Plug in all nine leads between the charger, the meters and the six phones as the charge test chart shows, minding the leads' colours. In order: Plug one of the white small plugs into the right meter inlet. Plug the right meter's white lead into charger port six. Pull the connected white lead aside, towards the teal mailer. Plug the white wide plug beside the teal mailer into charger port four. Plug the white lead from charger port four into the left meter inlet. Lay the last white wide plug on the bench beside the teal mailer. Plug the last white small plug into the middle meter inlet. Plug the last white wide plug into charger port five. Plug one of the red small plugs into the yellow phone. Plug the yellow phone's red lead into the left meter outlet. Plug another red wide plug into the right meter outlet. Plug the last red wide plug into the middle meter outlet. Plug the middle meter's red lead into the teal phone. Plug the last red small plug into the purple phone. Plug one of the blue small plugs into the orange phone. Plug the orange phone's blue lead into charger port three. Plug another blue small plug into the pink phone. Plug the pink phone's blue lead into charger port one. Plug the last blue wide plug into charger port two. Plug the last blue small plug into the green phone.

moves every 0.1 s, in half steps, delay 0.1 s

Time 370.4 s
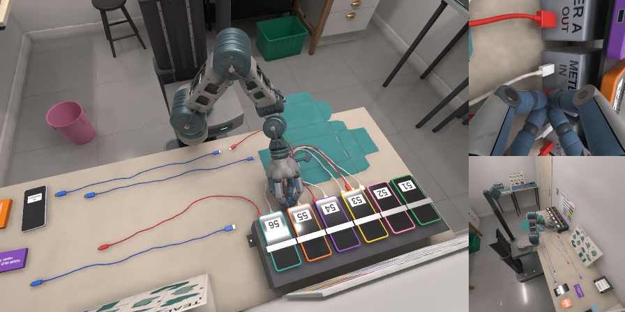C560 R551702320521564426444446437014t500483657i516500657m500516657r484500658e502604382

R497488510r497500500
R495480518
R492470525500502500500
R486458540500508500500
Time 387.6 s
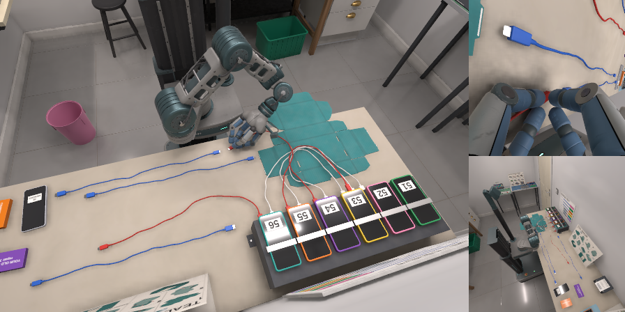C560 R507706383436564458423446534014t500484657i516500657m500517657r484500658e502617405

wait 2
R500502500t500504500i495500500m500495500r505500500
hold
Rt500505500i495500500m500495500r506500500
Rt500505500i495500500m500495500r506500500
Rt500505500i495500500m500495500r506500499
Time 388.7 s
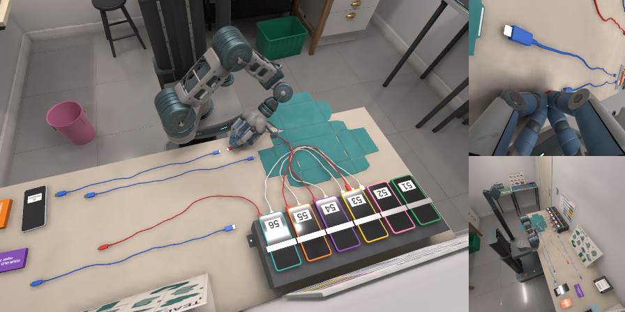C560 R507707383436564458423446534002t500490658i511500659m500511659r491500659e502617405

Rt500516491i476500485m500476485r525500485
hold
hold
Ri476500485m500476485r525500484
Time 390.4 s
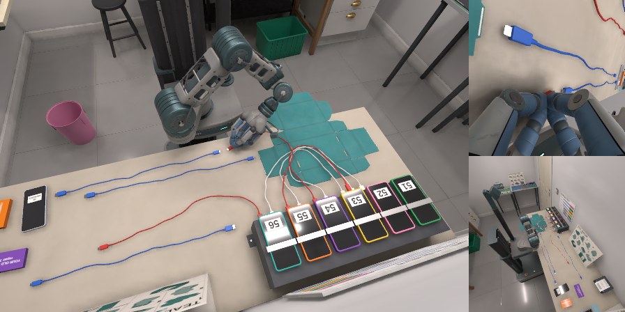C560 R507707383436564458423446534000t500491658i509500658m500510658r491500659e502617405

Rt500524484i465500474m500465474r536500472
Ri465500473m500465473r537500472
Rt500525484i464500473m500464473r538500471
Rt500526483i463500472m500463472r538500470
Ri463500471m500463471r539500469
Rt500526482i462500470m500462470r540500468
Rt500527481i461500469m500462469
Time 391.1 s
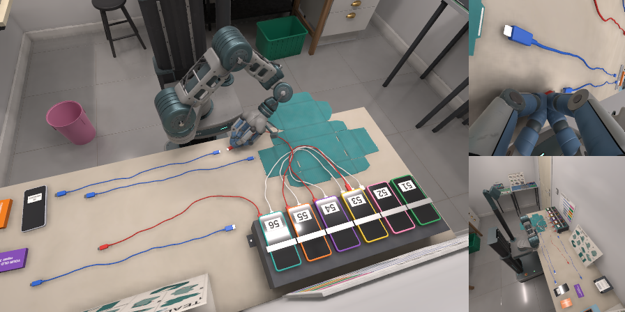C560 R507707383436564458423446534000t500491658i509500658m500509658r491500659e502617405

Rt500528481i461500468m500461468r541500466
R500498500t500528480i460500467m500460467r542500465
R500496500i459500466m500459466r543500464
R498492499t500529479i459500465m500459465r543500463
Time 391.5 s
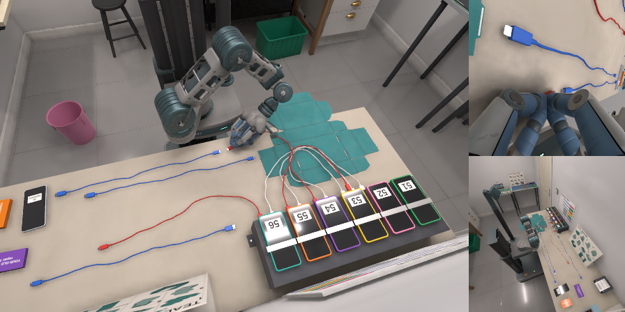C560 R507706383436564458423446534000t500491658i509500658m500509658r491500659e502617405

R500488500
R500480504t500530478i458500463m500458463r544500461
R504472511
R504468515m500458464
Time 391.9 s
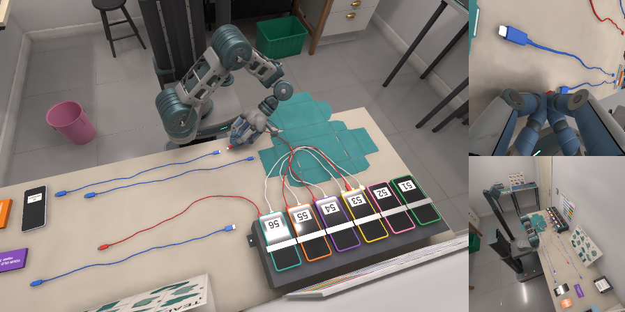C560 R507703383436564458423446534000t500491658i509500658m500509658r491500659e502614404

R504468518
R503480513
R502492505
hold
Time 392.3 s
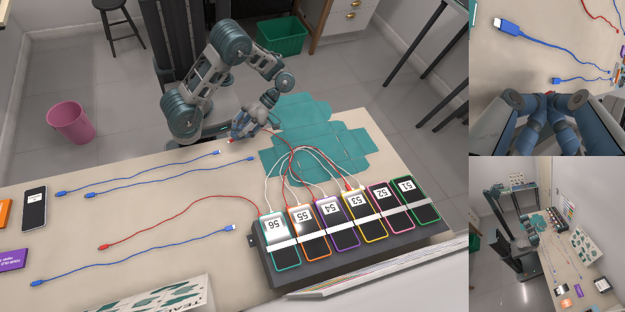C560 R508698386436565458423446534000t500491658i509500658m500509658r491500659e502612405

hold
hold
R505478487500496500500
R511454474500488500500
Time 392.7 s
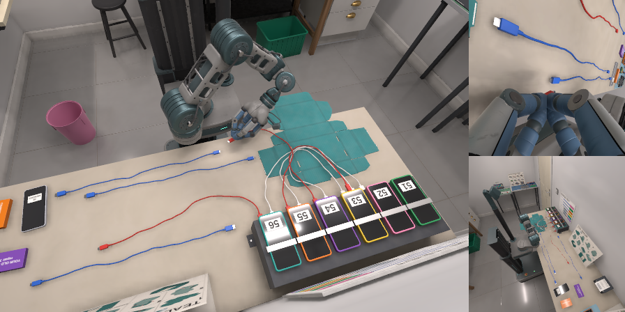C560 R508696385436564458423446533000t500491658i509500658m500509658r491500659e502611404

R516438463500482500500
R520432456497476501500
R522436448497472501500
R523444445497470501500
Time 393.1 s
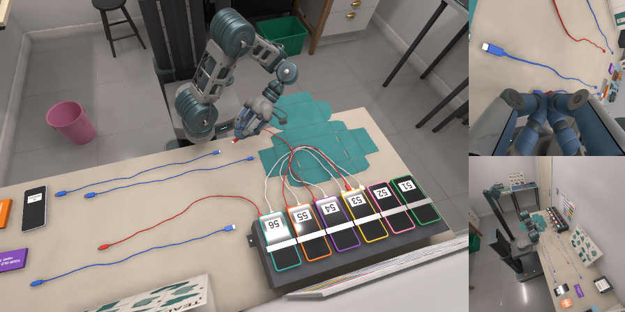C560 R512683376444565449418446521000t500491658i509500658m500509658r491500659e502601401

R522456444497470501500e497472487
R524468443496470503500e493478487
R524474443496470503500
R522476444497470501500
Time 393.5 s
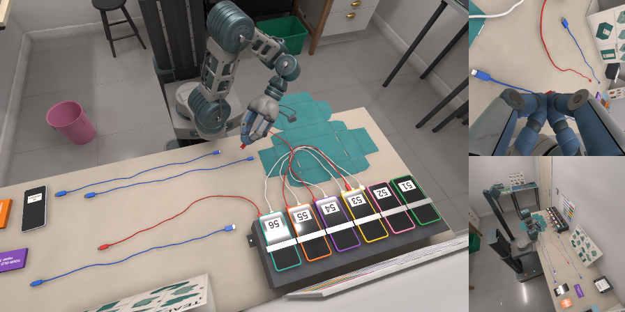C560 R518675364456565438416446504000t500491658i509500658m500509658r491500659e500596398

R520480443498468499500
R520484443500468500500
R520488443499470502500
R518492442497470501500
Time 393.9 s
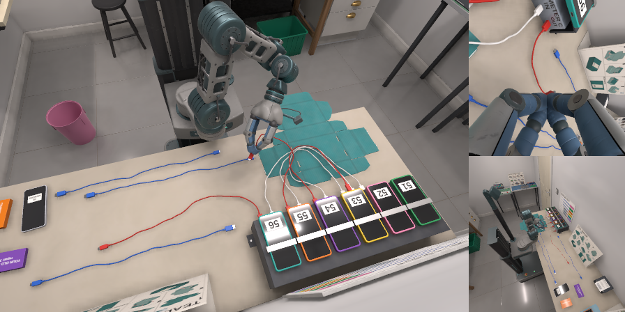C560 R522672352470565430417446486000t500491658i509500658m500509658r491500659e494595393

R515496443498468499500
R511500443498468499500
R509508442500470500500
R510514445501470498500
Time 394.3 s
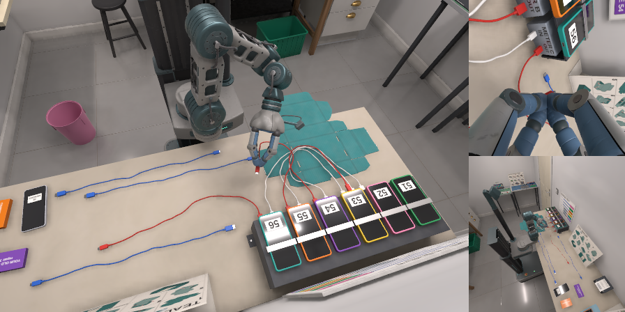C560 R525672340485564425423445469000t500491658i509500658m500509658r491500659e486594388

R506518447501470498500
R502520452499468497500
R501522453500468500500e447504489
R500524455500470500500e449506494
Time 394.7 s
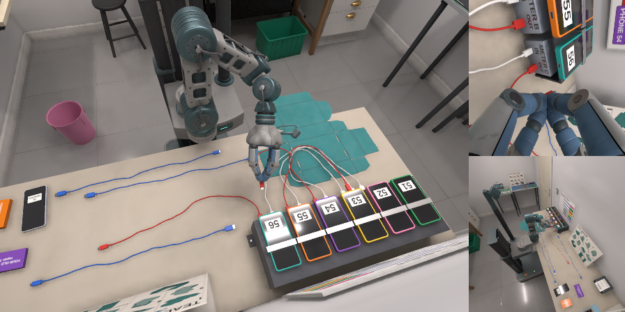C560 R527676329501564423431445453000t500491658i509500658m500509658r491500659e477594385

R495526457501470498500
R498526463501470498500
R497524470501474498500
R494520477501480498500
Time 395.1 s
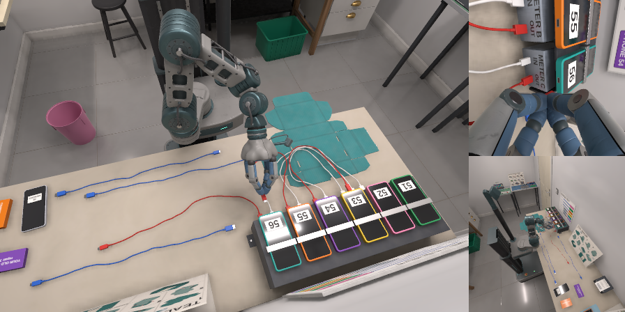C560 R527682321516564425441445440000t500491658i509500658m500509658r491500659e469594383

R497510487501488498500
hold
hold
hold
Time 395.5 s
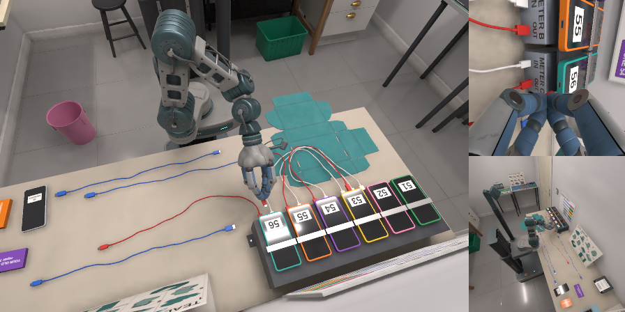C560 R527683320520564426444446437000t500491658i509500658m500509658r491500659e467594383

R504504493506504501500
R510506485512508504500
R515506483513508502500
R513502487511508501500
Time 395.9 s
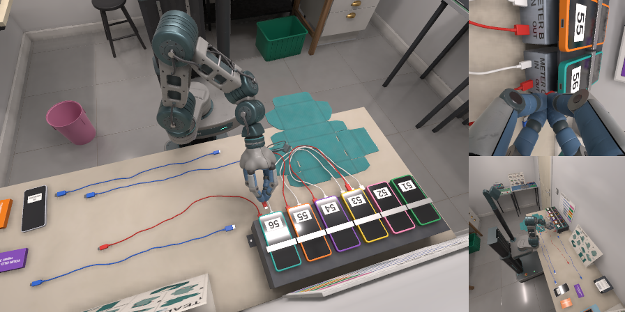C560 R528684317516569429442449436000t500491658i509500658m500509658r491500659e469595382

R507500490506504501500
R505500491
R503500490
R502500492
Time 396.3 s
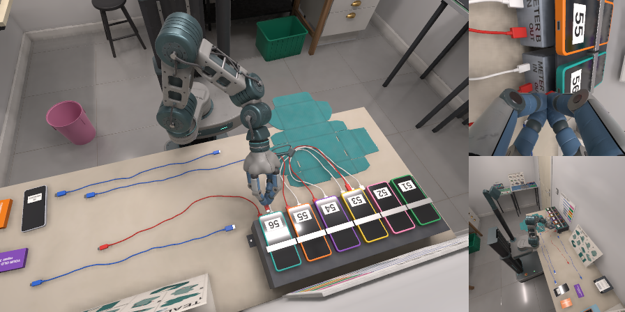C560 R529684315515571431441450436000t500491658i509500658m500509658r491500659e471595381

R501500494
R501500494
R502500492
R502500492
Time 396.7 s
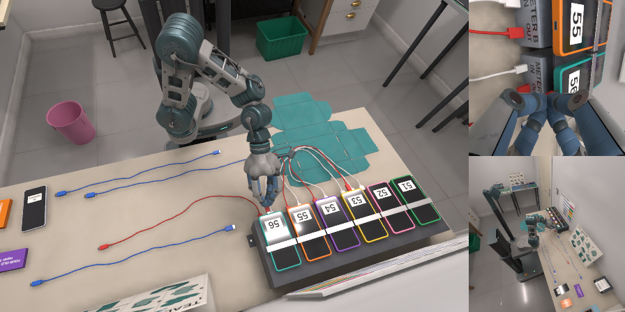C560 R530684314515571431441450436000t500491658i509500658m500509658r491500659e471595381

R503498490
R504498488
hold
hold
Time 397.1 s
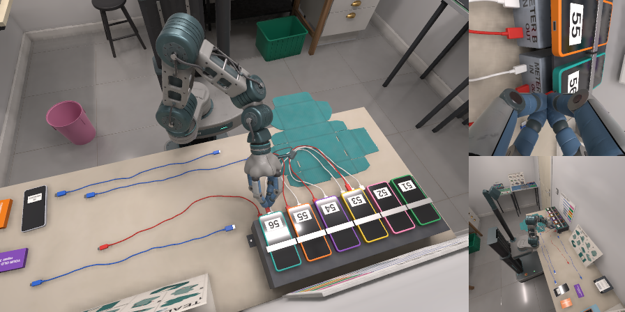C560 R530684314515572432442451436000t500491658i509500658m500509658r491500659e472595380

hold
R503500490
R504498488
R503498486
R504498484
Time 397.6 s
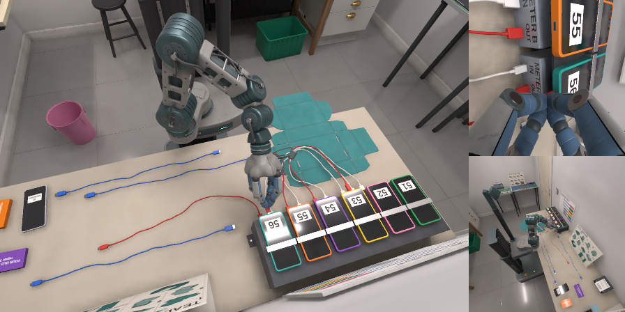C560 R530684314515572432442451435000t500491658i509500658m500509658r491500659e472595380

hold
R504500484
R505500482
hold
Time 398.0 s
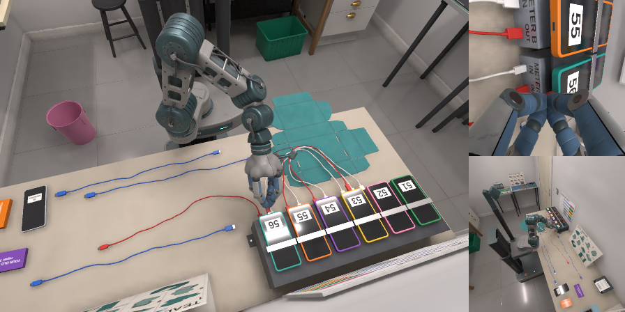C560 R530684314514572432442451435000t500491658i509500658m500509658r491500659e472595380

hold
hold
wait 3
R505502482
hold
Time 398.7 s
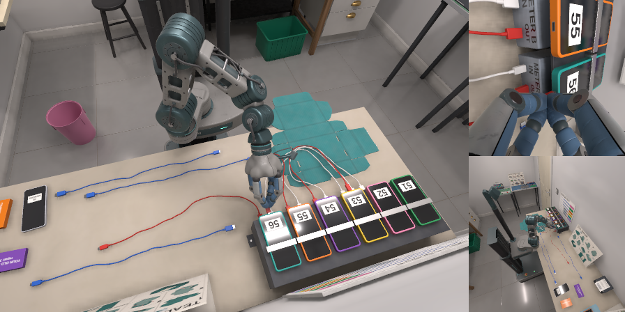C560 R530684313514572432442451435000t500491658i509500658m500509658r491500659e472595380

hold
R502500487
hold
hold
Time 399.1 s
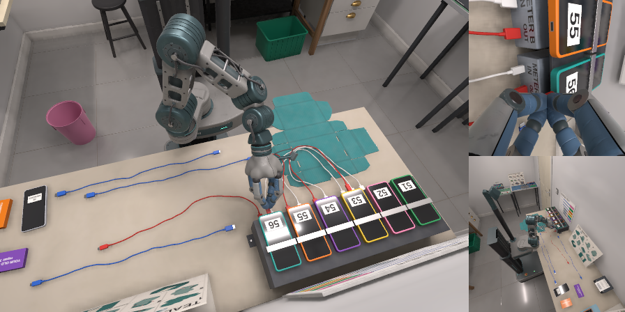C560 R530684313515572432442451435000t500491658i509500658m500509658r491500659e472595380

R502500492
R500502496t500529479i458500464r544500462
R499502497t500521485i468500475m500469475r533500473
R500502500t500504495i491500491m500491491r510500490
Rt500491500i508500499m500508499r492500498
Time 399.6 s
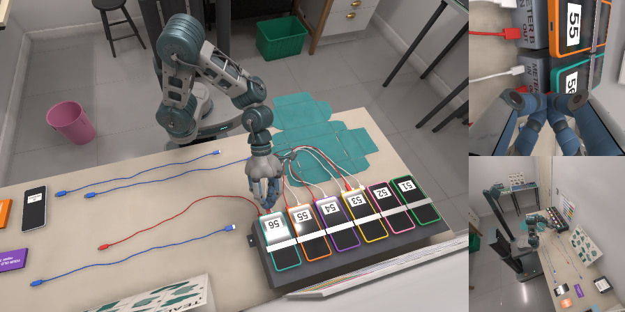C560 R530684313515571431441450436000t500491657i509500658m500509658r491500659e472595380

R499500502t500490501i510500500m500510500r490500500
R497494505t500492501r491500501
R497488510
R495480515r498500500
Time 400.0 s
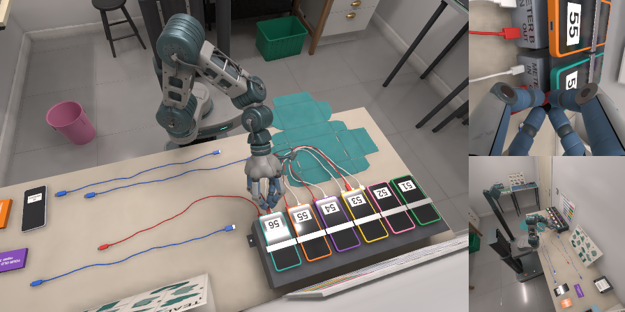C560 R530684313515571431441450436018t500481657i518500658m500518657r482500658e471595381

R493474519497502501500
R480478517489504499500
R468484515484506496500
R441478515487512498500e460500513
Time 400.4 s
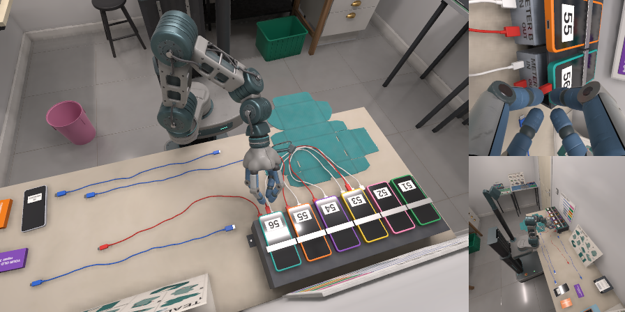C560 R527679317514568428440448439020t500481657i519500658m500520658r481500658e467594383

R415470518494518499500e437500518
R399472518498522499500e430498518
R395480512500526500500e436498515
R395492503501528503500e449500517
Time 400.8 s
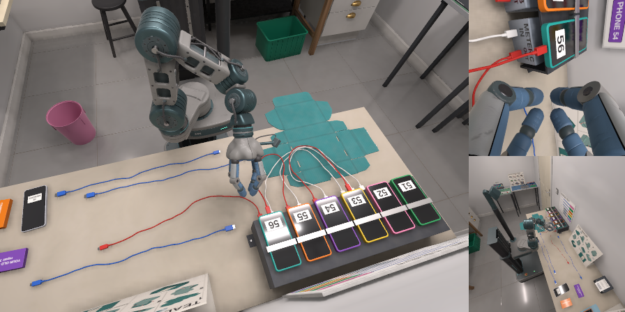C560 R509674321506564423432446450020t500481657i519500658m500520658r481500658e453594386

R394500496502530501500e460500518
R394504489502534501500e470500519
R395508481502536501500e480502517
R397512477499536502500
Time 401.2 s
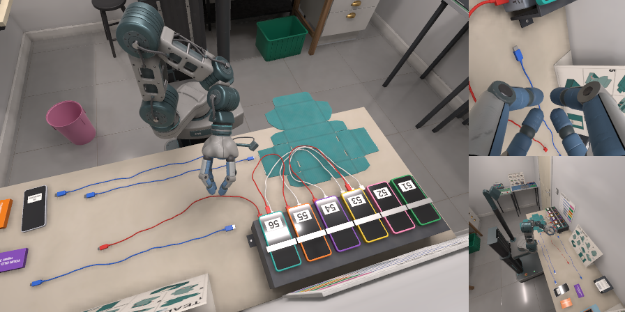C560 R487673319489564424423446466020t500481657i519500658m500520658r481500658e446594390

R399514474500536500500
R401514470500538500500
R402516468500538500500
R404516467499538502500
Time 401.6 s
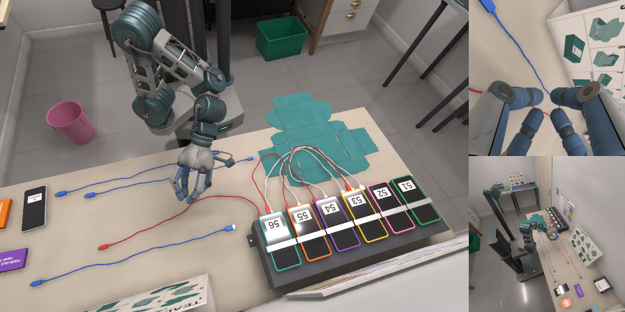C560 R465676313469564430417446488020t500481657i519500658m500520658r481500658e445594390

R404518467500538500500
R404518465500538500500
R402520464500536500500
R404522463500536500500
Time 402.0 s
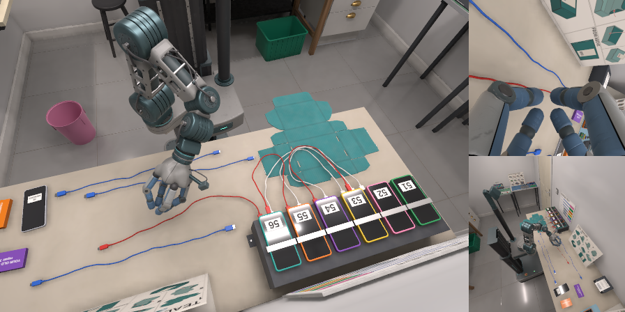C560 R444680307451565442416446511020t500481657i519500658m500520658r481500658e448596384

R404524463499536502500
R406526464499536502500
R407530467500538500500
R409534467500536500500
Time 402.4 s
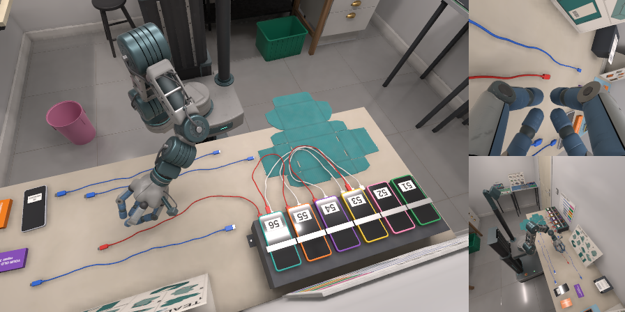C560 R423686300437565457422446532020t500481657i519500658m500520658r481500658e450600372

R417534469499534502500
R432530475497528501500
R451522482497520501500
R473512491
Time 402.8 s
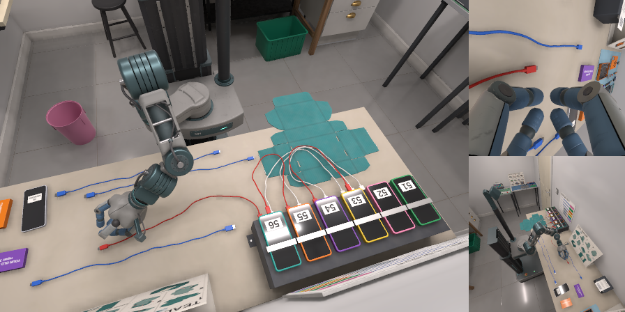C560 R407692294429564473432446550020t500481657i519500658m500520658r481500658e450606359

R493504496500502500500
hold
hold
hold
